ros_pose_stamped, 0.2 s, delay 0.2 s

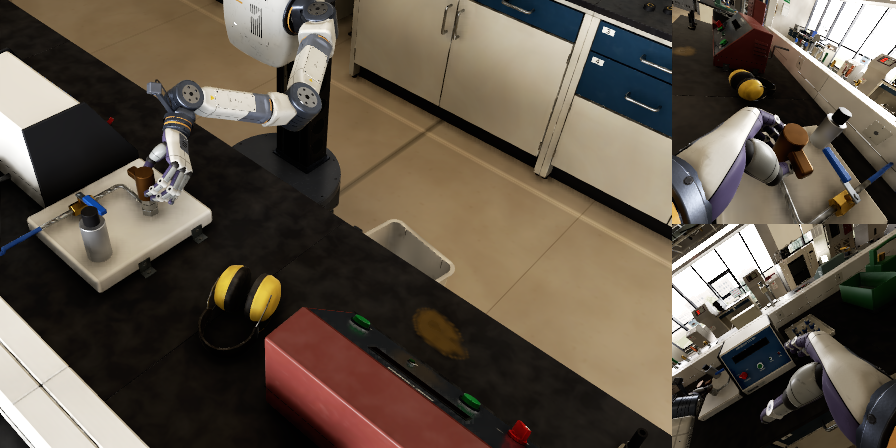R 455 -79 1125, 53 74 -42, 81 -59 0, 96, tips 15 -12 123, 21 106 124, 4 106 125, -13 107 122, -28 104 102. L 821 416 939, 83 -10 -55, -11 -99 0, 32, tips 13 -24 123, 25 -69 125, 4 -72 125, -13 -67 121, -28 -86 110. Camera 1430 1414 1939, -56 -44 -70, -66 75 6
right_pose: {position: {x: 0.4552, y: -0.0787, z: 1.1249}, orientation: {x: -0.750, y: -0.383, z: -0.480, w: 0.245}}
right_gripper: {position: 0.0960}
right_thumb: {thumb_x: 0.0149, thumb_y: -0.0120, thumb_z: 0.1231}
right_index: {index_x: 0.0211, index_y: 0.1056, index_z: 0.1242}
right_middle: {middle_x: 0.0039, middle_y: 0.1063, middle_z: 0.1253}
right_ring: {ring_x: -0.0126, ring_y: 0.1067, ring_z: 0.1216}
right_little: {little_x: -0.0282, little_y: 0.1043, little_z: 0.1022}
left_pose: {position: {x: 0.8209, y: 0.4161, z: 0.9388}, orientation: {x: 0.879, y: -0.049, z: 0.473, w: 0.028}}
left_gripper: {position: 0.0315}
left_thumb: {thumb_x: 0.0128, thumb_y: -0.0241, thumb_z: 0.1234}
left_index: {index_x: 0.0247, index_y: -0.0692, index_z: 0.1254}
left_middle: {middle_x: 0.0045, middle_y: -0.0721, middle_z: 0.1254}
left_ring: {ring_x: -0.0131, ring_y: -0.0669, ring_z: 0.1209}
left_little: {little_x: -0.0275, little_y: -0.0864, little_z: 0.1101}

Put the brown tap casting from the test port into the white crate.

right_pose: {position: {x: 0.4545, y: -0.0791, z: 1.1252}, orientation: {x: -0.750, y: -0.383, z: -0.481, w: 0.245}}
left_pose: {position: {x: 0.8212, y: 0.4164, z: 0.9626}, orientation: {x: 0.878, y: -0.048, z: 0.476, w: 0.027}}
left_gripper: {position: 0.0164}
left_thumb: {thumb_x: 0.0221, thumb_y: -0.0750, thumb_z: 0.0947}
left_index: {index_x: 0.0195, index_y: -0.0374, index_z: 0.1117}
left_middle: {middle_x: 0.0049, middle_y: -0.0523, middle_z: 0.1181}
left_ring: {ring_x: -0.0124, ring_y: -0.0609, ring_z: 0.1189}
left_little: {little_x: -0.0276, little_y: -0.0881, little_z: 0.1099}
